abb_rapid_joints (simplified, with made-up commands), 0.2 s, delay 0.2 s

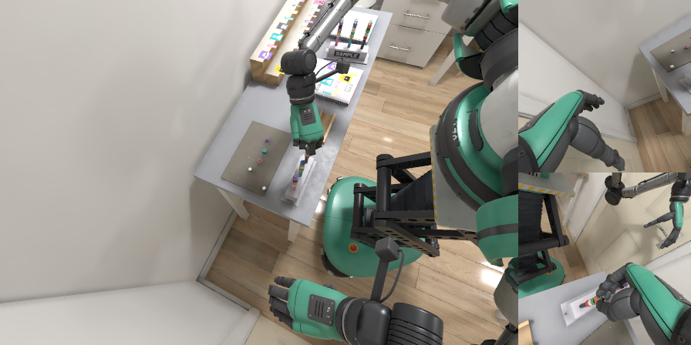R joints 101 39 -101 104 123 -61 -61, 392 -17 962, 0 -1 -100, -41 91 -1, 4, tips 15 37 124, 24 54 125, 6 56 125, -10 40 59, -21 40 53. L joints -4 42 35 143 54 -102 16, 356 347 1017, 0 0 -100, -100 0 0, 96, tips 15 12 123, 21 -106 124, 4 -106 125, -13 -107 122, -28 -104 102. Torso joints 269. Base. Camera 405 320 1537, 17 -36 -92, -97 -22 -10
T_ROB_R: MoveAbsJ [100.6,39.5,-100.6,104.4,123.5,-60.6,-60.7], v10, fine, tool0;
T_ROB_R: g_MoveTo 3.5;
T_ROB_R: Set_thumb [14.9,36.6,124.1];
T_ROB_R: Set_index [23.7,54.0,125.2];
T_ROB_R: Set_middle [5.9,56.1,124.7];
T_ROB_R: Set_ring [-9.5,39.8,58.5];
T_ROB_R: Set_little [-21.0,39.6,53.0];
T_ROB_L: MoveAbsJ [-4.3,41.5,35.3,142.8,54.0,-101.8,15.8], v10, fine, tool0;
T_ROB_L: g_MoveTo 96.0;
T_ROB_L: Set_thumb [15.0,12.0,123.1];
T_ROB_L: Set_index [21.1,-105.7,124.2];
T_ROB_L: Set_middle [4.0,-106.2,125.3];
T_ROB_L: Set_ring [-12.6,-106.9,121.5];
T_ROB_L: Set_little [-28.2,-104.4,102.2];
Set_torso [269.0];
Set_base [0.0,0.0,0.0];

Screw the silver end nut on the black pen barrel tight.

T_ROB_R: MoveAbsJ [114.0,46.7,-114.7,123.1,93.4,-36.9,1.6], v400, fine, tool0;
T_ROB_R: g_MoveTo 0.0;
T_ROB_R: Set_thumb [15.4,45.0,121.7];
T_ROB_R: Set_index [22.4,49.1,123.2];
T_ROB_R: Set_middle [5.8,51.6,122.8];
T_ROB_R: Set_ring [-9.5,40.8,56.5];
T_ROB_R: Set_little [-21.0,40.6,52.0];
Set_base [0.0,0.1,0.0];
